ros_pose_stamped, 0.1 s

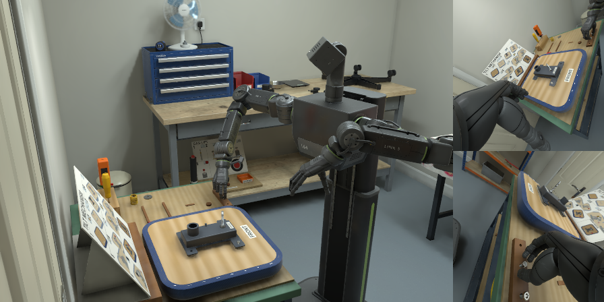R 322 -330 45, 0 0 -100, 71 71 0, 20, tips 12 23 105, 20 55 105, 5 56 105, -8 34 55, -18 33 50. L 431 251 330, 0 0 -100, -71 70 0, 81, tips 13 10 103, 18 -89 104, 3 -90 105, -11 -90 102, -24 -88 86. Base. Camera 1275 1001 890, -55 -75 -36, -81 59 -1
right_pose: {position: {x: 0.3217, y: -0.3301, z: 0.0453}, orientation: {x: 0.384, y: 0.923, z: -0.002, w: 0.000}}
right_gripper: {position: 0.0199}
right_thumb: {thumb_x: 0.0124, thumb_y: 0.0229, thumb_z: 0.1047}
right_index: {index_x: 0.0198, index_y: 0.0552, index_z: 0.1049}
right_middle: {middle_x: 0.0051, middle_y: 0.0556, middle_z: 0.1051}
right_ring: {ring_x: -0.0084, ring_y: 0.0338, ring_z: 0.0555}
right_little: {little_x: -0.0181, little_y: 0.0328, little_z: 0.0502}
left_pose: {position: {x: 0.4307, y: 0.2506, z: 0.3304}, orientation: {x: 0.386, y: -0.922, z: -0.002, w: 0.001}}
left_gripper: {position: 0.0806}
left_thumb: {thumb_x: 0.0126, thumb_y: 0.0103, thumb_z: 0.1033}
left_index: {index_x: 0.0177, index_y: -0.0891, index_z: 0.1042}
left_middle: {middle_x: 0.0033, middle_y: -0.0896, middle_z: 0.1052}
left_ring: {ring_x: -0.0105, ring_y: -0.0901, ring_z: 0.1021}
left_little: {little_x: -0.0236, little_y: -0.0879, little_z: 0.0857}
base: {forward: 0.0000, left: 0.0000, turn_left: 0.000}

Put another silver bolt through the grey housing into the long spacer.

right_pose: {position: {x: 0.3218, y: -0.3301, z: 0.0449}, orientation: {x: 0.384, y: 0.923, z: -0.002, w: 0.000}}
right_gripper: {position: 0.0185}
right_thumb: {thumb_x: 0.0125, thumb_y: 0.0264, thumb_z: 0.1047}
right_index: {index_x: 0.0198, index_y: 0.0538, index_z: 0.1049}
right_middle: {middle_x: 0.0051, middle_y: 0.0532, middle_z: 0.1051}
right_ring: {ring_x: -0.0086, ring_y: 0.0345, ring_z: 0.0555}
right_little: {little_x: -0.0177, little_y: 0.0328, little_z: 0.0496}
left_pose: {position: {x: 0.4304, y: 0.2507, z: 0.3305}, orientation: {x: 0.386, y: -0.922, z: -0.001, w: 0.002}}
base: {forward: 0.0000, left: -0.0001, turn_left: 0.000}
